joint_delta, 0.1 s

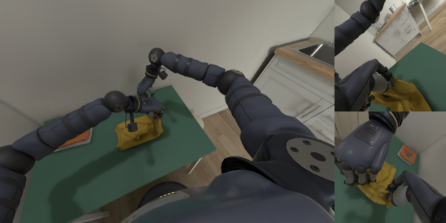R joints 73 32 -72 80 97 -81 -44, 546 -115 172, -10 -18 -98, -1 98 -18, 2, tips 16 37 125, 21 53 126, 5 53 125, -13 47 121, -28 49 110. L joints 66 21 -77 105 71 -51 -11, 436 -116 172, 11 -18 -98, -1 98 -18, 1, tips 14 -39 125, 19 -56 126, 4 -55 126, -13 -48 122, -28 -49 109. Torso joints 707. Base. Head -23 52. Camera 119 -30 631, 56 -24 -79, -40 -92 0

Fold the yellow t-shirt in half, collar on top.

R519461476486493504530498t504533484i499482492m500492496r500500500l500501500 L493554505531528522472499t505466483i500519492m501511494r500501500l500500500 T498 B500500500
